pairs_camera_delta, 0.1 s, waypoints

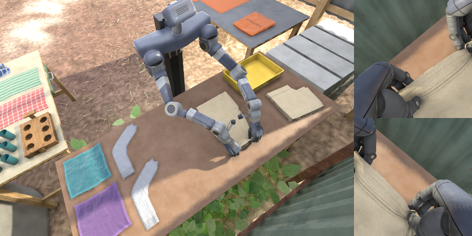R 363 205 1179, 18 43 88, 69 58 -43, 0, tips 17 51 119, 23 60 126, 4 55 124, -13 52 122, -27 53 109. L 482 134 1212, -4 58 81, -34 -77 53, 0, tips 19 -47 120, 24 -62 125, 3 -60 124, -13 -56 122, -28 -58 110. Base. Camera 1959, -9 -53 -84

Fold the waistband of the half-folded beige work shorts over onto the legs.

R: position x=-3 y=-9 z=-9 rotation rx=+0.9 ry=-0.2 rz=+0.1 thumb thumb_x=+3 thumb_y=+22 thumb_z=-13 index index_x=-3 index_y=-24 index_z=-10 middle middle_x=+1 middle_y=-8 middle_z=-3 ring ring_x=+0 ring_y=+0 ring_z=+0 little little_x=-1 little_y=+1 little_z=+0 | L: position x=-3 y=-9 z=-9 rotation rx=+0.1 ry=-0.4 rz=+0.0 thumb thumb_x=+1 thumb_y=-25 thumb_z=-14 index index_x=-4 index_y=+22 index_z=-9 middle middle_x=+1 middle_y=+9 middle_z=-4 ring ring_x=+0 ring_y=+0 ring_z=+0 little little_x=+0 little_y=+0 little_z=+0 | base forward=+0 left=+0 turn_left=+0.0
